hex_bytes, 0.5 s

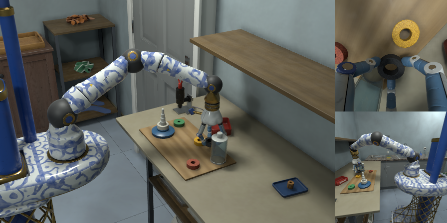R 177 925 1423, 1 100 -4, 85 1 52, 46, tips 0 -31 146, 26 15 146, -27 16 146. Base. Camera 982, 0 48 88, 100 0 0

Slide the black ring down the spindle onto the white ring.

AE569D382800800800C82800800800800800800800800800800800800
